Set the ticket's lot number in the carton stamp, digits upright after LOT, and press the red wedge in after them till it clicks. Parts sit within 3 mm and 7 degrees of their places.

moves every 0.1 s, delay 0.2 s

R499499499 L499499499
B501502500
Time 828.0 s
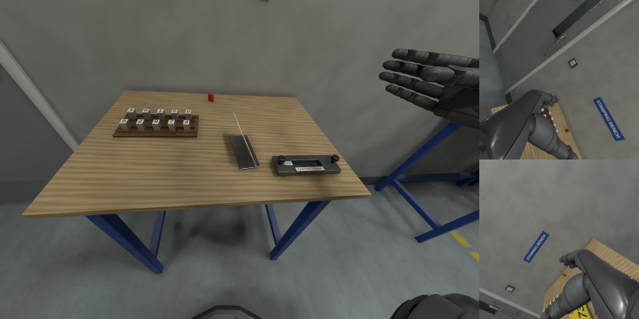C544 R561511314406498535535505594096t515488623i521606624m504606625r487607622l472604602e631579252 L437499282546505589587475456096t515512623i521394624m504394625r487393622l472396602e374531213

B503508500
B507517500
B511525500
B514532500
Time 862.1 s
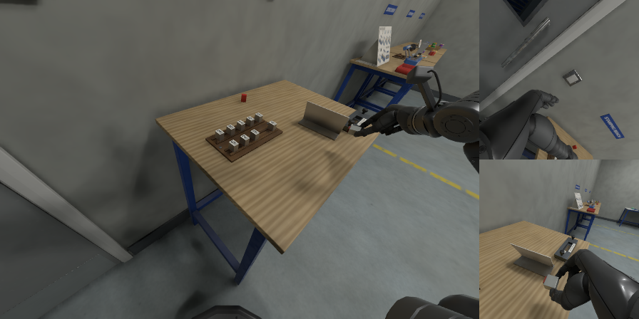C544 R596560353469587538558486580010t515527624i515560625m507544564r490541558l479540552e635561256 L437499282546505589587475456096t515512623i521394624m504394625r487393622l472396602e374531213

R514498527500484477500
R514498526500484477500r500502499
R513498525500484477500
R513498525500484477500
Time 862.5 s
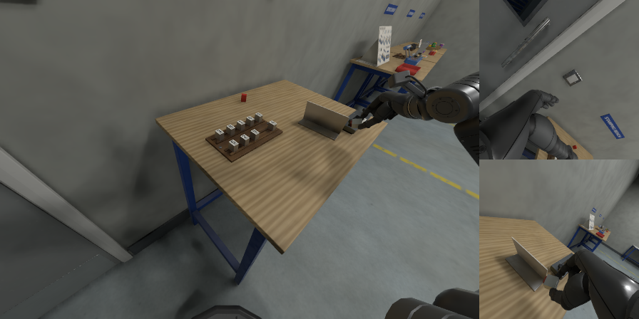C544 R603560363490594533531472591011t515527624i515560625m507545562r490541557l478541551e633556262 L437499282546505589587475456096t515512623i521394624m504394625r487393622l472396602e374531213

R513498525500483476500
R514499525501483476500
R514499525501484477500
R514499524500484477500
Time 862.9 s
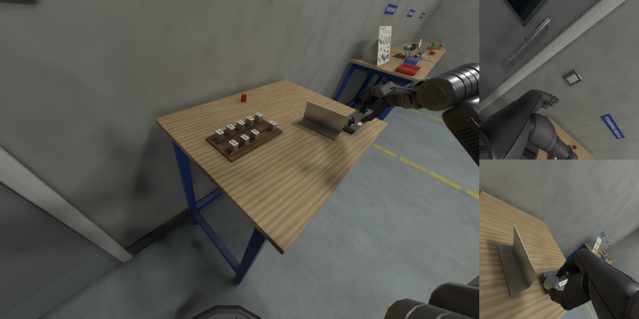C544 R609560374513594532500468595011t515527624i515560625m507545562r490543556l478541551e631553269 L437499282546505589587475456096t515512623i521394624m504394625r487393622l472396602e374531213

R513499524500484476500
R514499524500483476500
R514500524500483477500
R514502524500484477500
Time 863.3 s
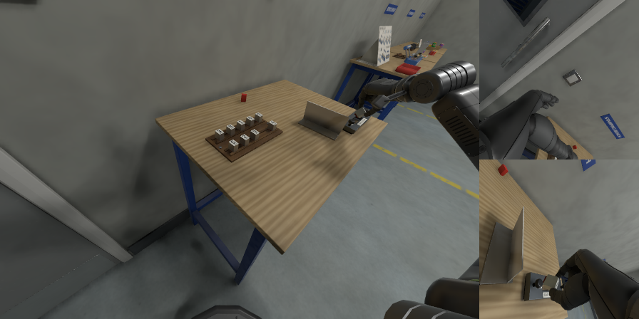C545 R616560385534586537469473591011t515527624i515560625m507545562r490543556l478541551e629550275 L437499282546505589587475456096t515512623i521394624m504394625r487393622l472396602e373531213

R514506522500484477500
R511513517500485478500
R507520511500486480500
R504521505501491487500
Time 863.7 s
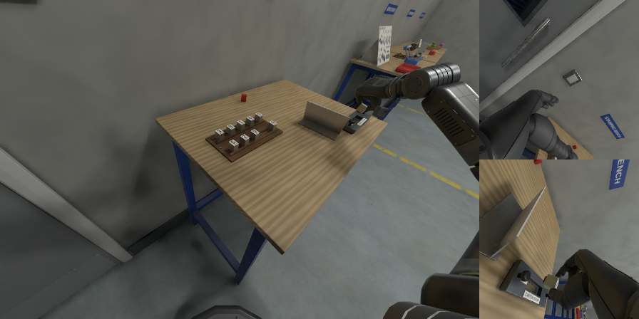C545 R623561395550573546443488581011t516527624i515560625m507545562r490543556l478541551e626548281 L437499282546505589587475456096t515512623i521394624m504394625r487393622l472396602e373531213

R501516501
R500508499
R499503498500500500500
hold
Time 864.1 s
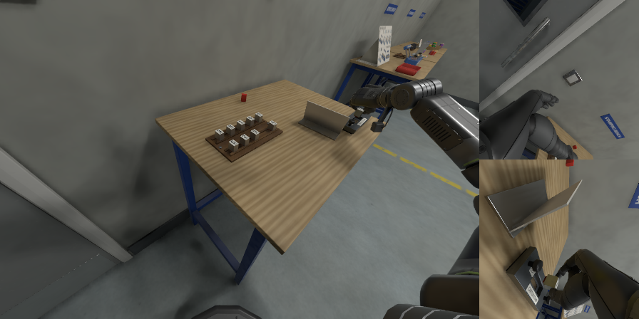C545 R625569399557563553431500573011t516527624i515560625m507545562r490543556l478541551e626549281 L437499282546505589587475456096t515512623i521394624m504394625r487393622l472396602e373531212

hold
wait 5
R499499498499500500500
R499501497497500499500
R499503497497500498500
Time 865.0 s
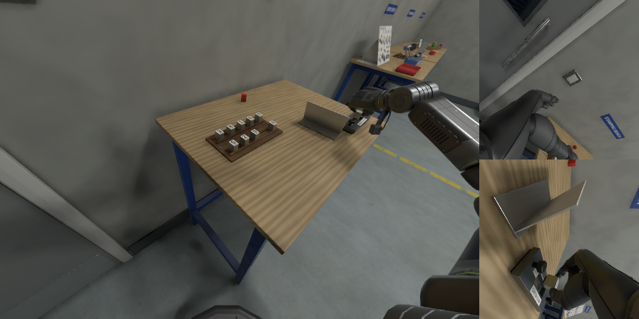C545 R625570399557563553431500573011t516527624i515560625m507545562r490543556l478541551e626549281 L437499282546505589587475456096t515512623i521394624m504394625r487393622l472396602e373531212

R499503497
R499504498
R500504498
R500505499
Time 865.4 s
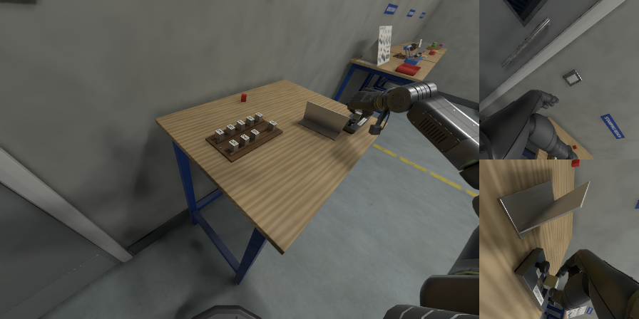C545 R625571398558564551431504573011t516527624i515560625m507545562r490543556l478541551e626549281 L437499282546505589587475456096t515512623i521394624m504394625r487393622l472396602e373531212

R499505498
R498504498
R498503497
R497503497
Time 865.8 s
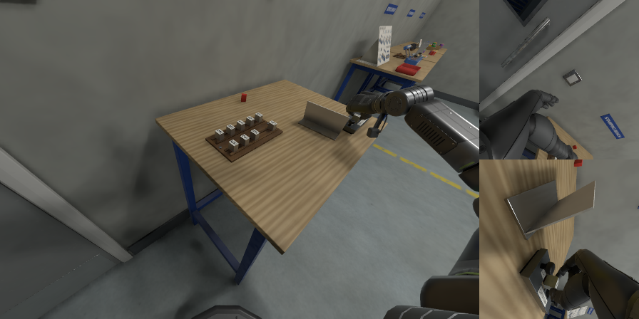C545 R625574398558564551431504573011t516527624i515560625m507545562r490543556l478541551e626550281 L437499282546505589587475456096t515512623i521394624m504394625r487393622l472396602e373531212

R497502497
R497501497
R498501497
R498501498
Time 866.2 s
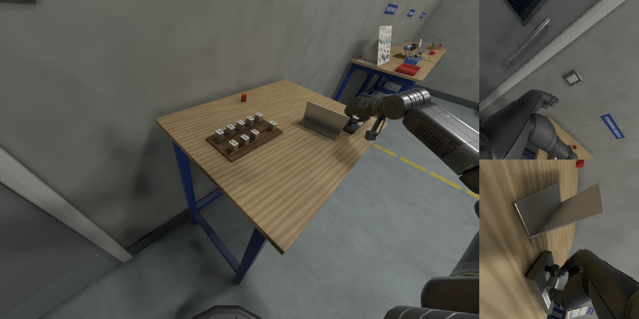C545 R624576397558564551431504573011t516527624i515560625m507545562r490543556l478541551e626550280 L437499282546505589587475456096t515512623i521394624m504394625r487393622l472396602e373531212

R499501498
hold
hold
hold
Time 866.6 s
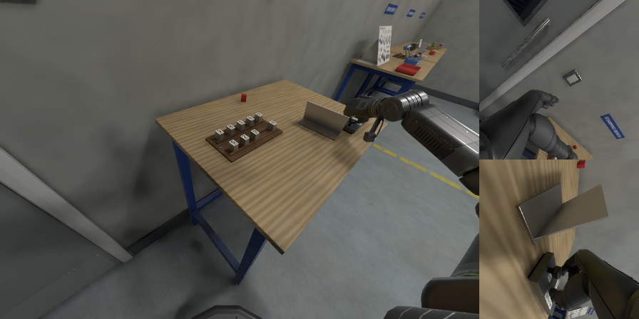C545 R624577397558564551431504573011t516527624i515560625m507545562r490543556l478541551e626550280 L437499282546505589587475456096t515512623i521394624m504394625r487393622l472396602e373531213

R499499499t501512497i502489497
Rt500501500i500499500
R499499498t500499500i500501500
R499498499t500498500i500501500
R499497499t500498500i500502500
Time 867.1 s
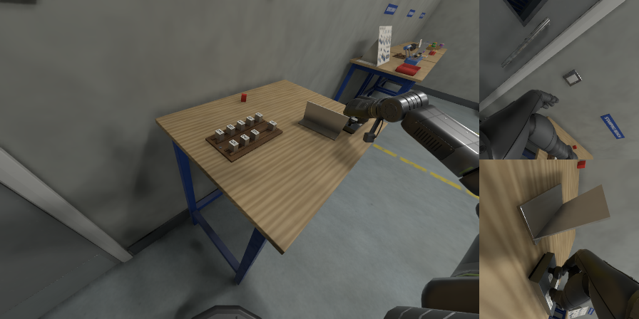C544 R623577397558564551431503573012t515527624i515561626m507545562r490543556l478541551e627550280 L437499282546505589587475456096t515512623i521394624m504394625r487393622l472396602e373531213

R499495499t501498500i500502500
R499488498t500493500i499510500m500500502r500499502l500499502
R500480499t500490500i500514500m500498507r500498506l500498505
R500470499t500493500m500499505r500499504l500499504
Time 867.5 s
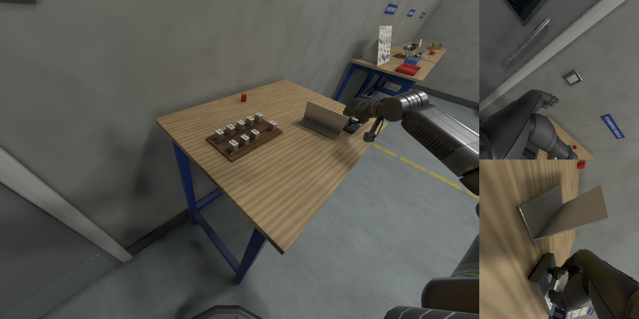C545 R623577396558564551431504573016t516523625i515564626m507545562r490543556l478541551e627550280 L437499282546505589587475456096t515512623i521394624m504394625r487393622l472396602e373531212

R500462499t500498500m499500506r500497504
R499450499m499500506r500498504l501500502
R496444498
R483446494l500500502
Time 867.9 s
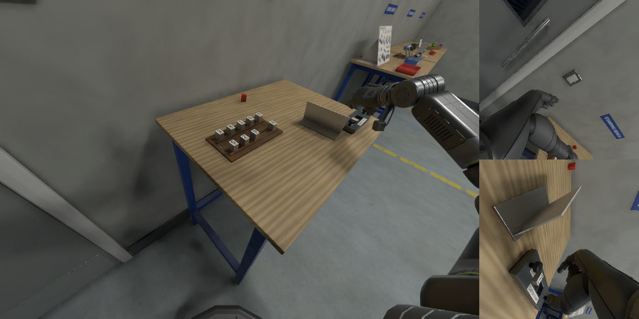C545 R623564396558564551431503573030t515516625i515577626m506544569r490540561l478540555e626549281 L437499282546505589587475456096t515512623i521394624m504394625r487393622l472396602e373531212

R467456489m500500502r500500502l500500502
R450473483m500500501r500501501
R439488479501500500500r500501501
R432498478r500501501l500500501e497497505
